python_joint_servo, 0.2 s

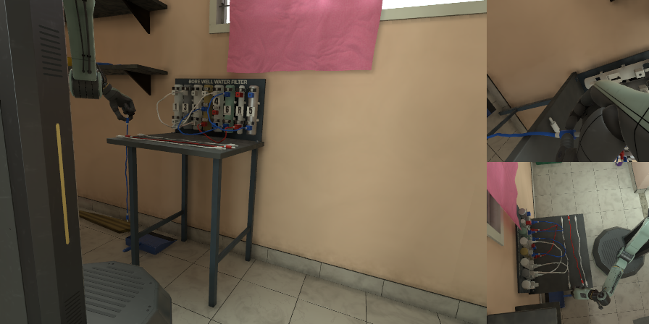R joints -42 22 85 -45 -93 29, 596 250 800, -1 -47 -88, 100 -8 3, 1, tips 22 41 129, 25 68 131, 8 53 79, -13 51 70. Torso joints 593. Base. Camera -565 -648 887, 95 23 -20, 24 -97 5
arm.servo_j([-0.725, 0.388, 1.478, -0.786, -1.617, 0.509])
arm.gripper.move(0.001)
arm.move_thumb(0.022, 0.041, 0.129)
arm.move_index(0.025, 0.068, 0.131)
arm.move_middle(0.008, 0.053, 0.079)
arm.move_ring(-0.013, 0.051, 0.070)
torso.move(0.593)
base.move(0.000, 0.000, 0.000)

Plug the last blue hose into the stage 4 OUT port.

arm.servo_j([-0.677, 0.279, 1.616, -0.803, -1.582, 0.482])
arm.gripper.move(0.000)
arm.move_thumb(0.022, 0.044, 0.128)
arm.move_index(0.025, 0.064, 0.128)
arm.move_middle(0.008, 0.053, 0.078)
